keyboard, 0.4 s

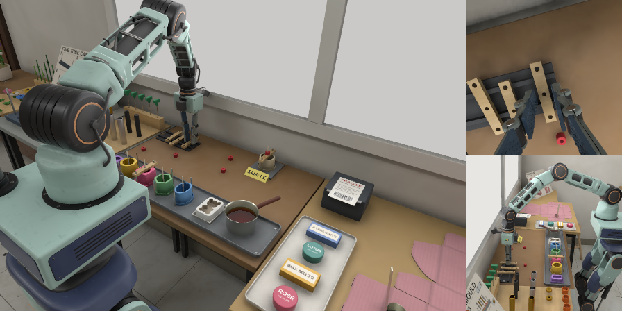R -153 593 1114, 1 100 -1, 83 -1 -55, 25. Base. Camera 634, 1 52 86, 100 -3 0

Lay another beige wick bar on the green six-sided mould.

> f5
